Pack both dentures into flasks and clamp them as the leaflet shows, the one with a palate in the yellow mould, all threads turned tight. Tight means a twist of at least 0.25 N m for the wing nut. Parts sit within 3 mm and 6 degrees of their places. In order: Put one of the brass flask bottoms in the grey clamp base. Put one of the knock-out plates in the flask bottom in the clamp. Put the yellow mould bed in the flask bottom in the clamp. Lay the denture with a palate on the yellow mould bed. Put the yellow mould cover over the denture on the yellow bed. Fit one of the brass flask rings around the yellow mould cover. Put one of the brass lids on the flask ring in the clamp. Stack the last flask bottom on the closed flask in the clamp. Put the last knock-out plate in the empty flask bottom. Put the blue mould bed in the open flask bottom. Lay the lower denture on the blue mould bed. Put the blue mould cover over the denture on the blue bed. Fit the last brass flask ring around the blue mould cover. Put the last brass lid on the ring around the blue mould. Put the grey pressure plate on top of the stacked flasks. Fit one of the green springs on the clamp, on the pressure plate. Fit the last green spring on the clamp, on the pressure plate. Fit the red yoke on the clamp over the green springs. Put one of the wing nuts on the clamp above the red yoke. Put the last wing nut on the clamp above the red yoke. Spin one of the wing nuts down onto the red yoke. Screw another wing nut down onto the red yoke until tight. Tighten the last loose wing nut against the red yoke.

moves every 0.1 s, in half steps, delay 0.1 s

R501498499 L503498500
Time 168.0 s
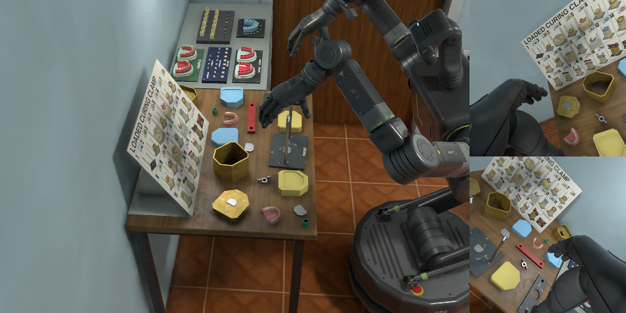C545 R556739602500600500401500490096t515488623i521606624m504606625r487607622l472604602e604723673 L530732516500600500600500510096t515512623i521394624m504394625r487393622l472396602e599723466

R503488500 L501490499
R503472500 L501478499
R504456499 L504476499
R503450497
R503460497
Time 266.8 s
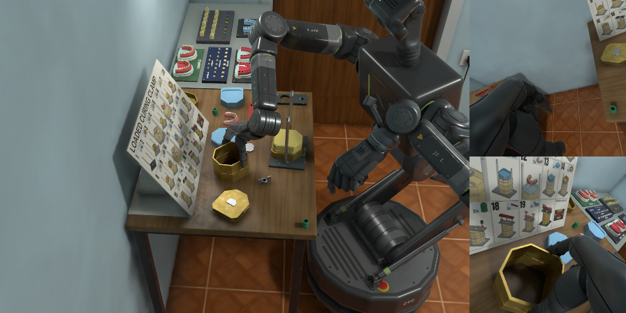C545 R495792545487599496451497587095t515491624i524602625m506601626r490539561l479539555e522717597 L565744465500600500593500537040t515491625i515415625m506456574r490459567l479461560e642732431

Rt500499500m500503500
hold
hold
hold
Rt499501500
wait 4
Ri500502499
hold
hold
hold
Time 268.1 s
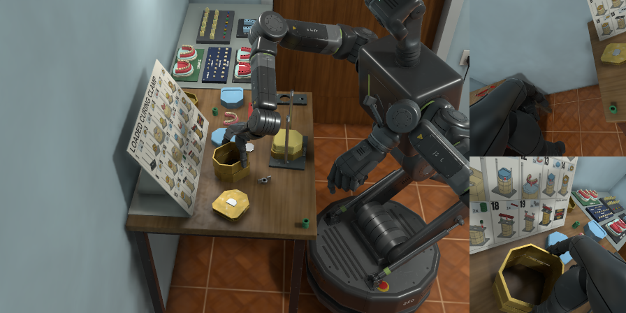C545 R495792545487599496451498587096t515490623i524602625m506603626r490539561l479539555e522717597 L564744465500600500593500537040t515491625i515415625m506456574r490459567l479461560e642732431

Rt501501500i501503499
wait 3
Ri500501500
hold
hold
Rt500502500
Rt500503500
Rt500504501
hold
hold
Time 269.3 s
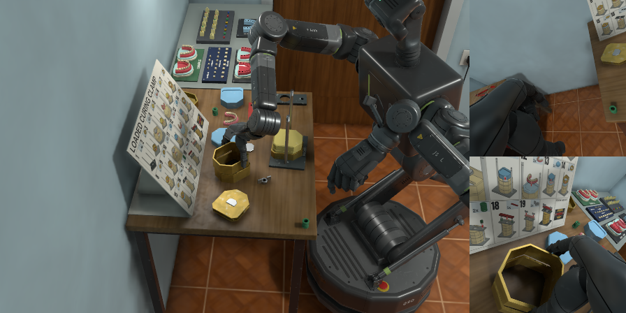C545 R495793545487599495451498587095t515493624i524604625m506603626r490539561l479539555e522717597 L564744465500600500593500537040t515491625i515415625m506456574r490459567l479461560e642732431

hold
hold
hold
hold
hold
hold
Rt501501500
hold
hold
hold
hold
hold
Rt500501500
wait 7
R500498503
R498498507
R497498508t499503501i499494500m500495499r500501505l500500505
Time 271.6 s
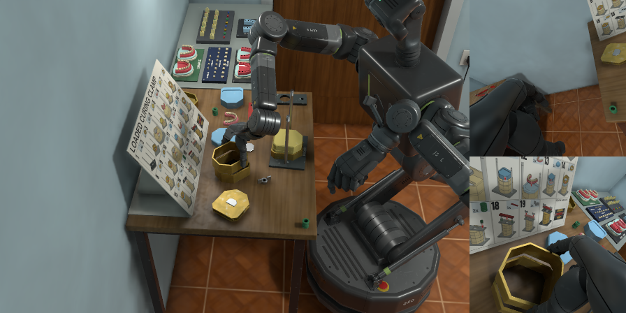C545 R495793545487599495451498587094t516494624i524604625m506603626r490539561l479539555e522717597 L564744465500600500593500537040t515491625i515415625m506456574r490459567l479461560e642732431

Ri499488501m500490500
Ri500488500m500488500
Rt500512502i500500501m500498501
Rt501530502i500496502m500493501r500500498l501500498
Rt502545499i499488503m500486500r500500497
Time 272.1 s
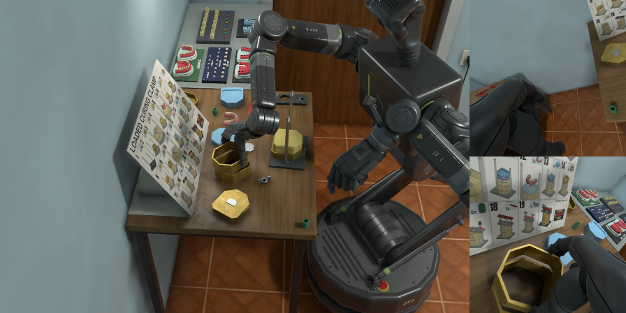C545 R495793546487599495451498587090t515494624i524598626m506599626r490540566l478539560e521717598 L564744465500600500593500536040t515491625i515415625m506456574r490459567l479461560e642732431

Rt502544497i498480502m500479499l501500497
Rt502541497i498478503m499478499r500500497l501500497
Rr500500497
Rl500500498
Rm500478499r500500497l500500498
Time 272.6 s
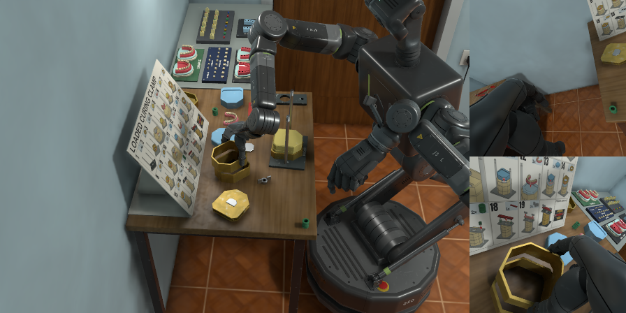C545 R495792546487599495451498587087t515498625i524600626m506601626r490540561l479539555e521717598 L564744465500600500593500537040t515491625i515415625m506456574r490459567l479461560e642732431

hold
Rr500501497l500501498
hold
R500496503
R501492504r499501499l500501499
R503478503500498500500
R504460504500494500500
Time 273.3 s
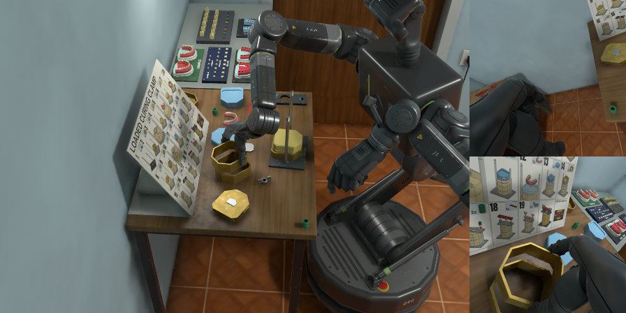C545 R495791546488599496450498587087t515498625i524600626m506601626r490542557l478541552e522717598 L564744465500600500593500537040t515491625i515415625m506456574r490459567l479461560e642732431

R514440509500476500500r500501499l500501499
R527424516499454501500
R537416520499436501500e517440578
R542416523499428501500e523442589
R545418523500422500500e526452601
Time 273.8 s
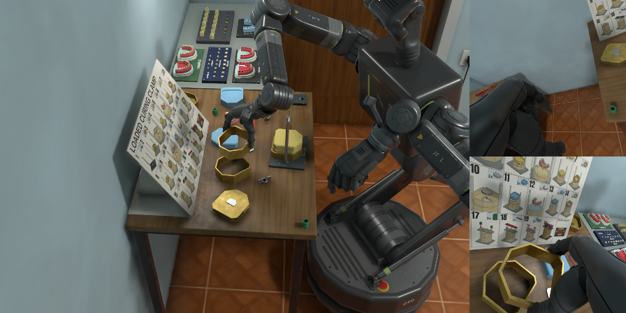C545 R501775549490599491420497560087t515498625i524600626m506601626r490542556l478542551e525705613 L565744465500600500593500537040t515491625i515415625m506456574r490459567l479461560e642733431

R545416523499420499500e527466611
R544418525499422499500e527484613
R542416523497422500500e530496614
R542416523497422500500e530510608
R544416522499420499500e530518602
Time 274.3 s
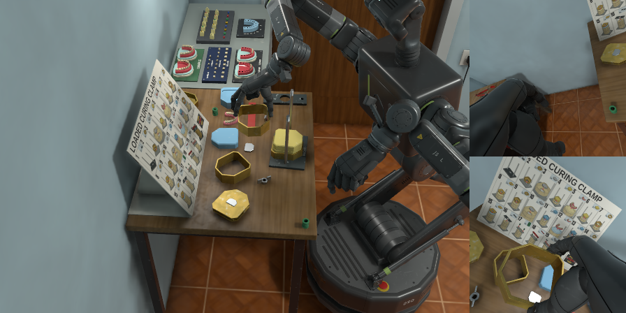C545 R512754554499599486400498496087t515498625i524600626m506601626r490542556l478542551e532701641 L564744465500600500593500537040t515491625i515415625m506456574r490459567l479461560e642733431

R544422522500420500500e526528589
R544428522500420500500e522532577
R544436522499422499500e518534564
R542438520499420499500e511534548
R544444522499420499500e505532534
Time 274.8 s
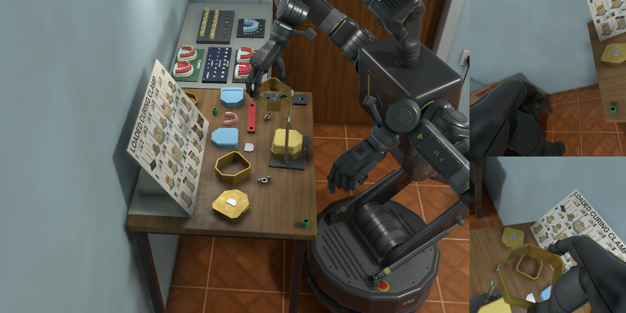C545 R524737559508599488426498433087t515498625i524600626m506601626r490542556l478542551e537708659 L564744465500600500593500537040t515491625i515415625m506456574r490459567l479461560e642733431

R542452520499422499500e498528518
R538500516500434497500e491536514
R528558512500450497500e490548518
R518606507500468497500e493556524
R508622506499484499500e495558524
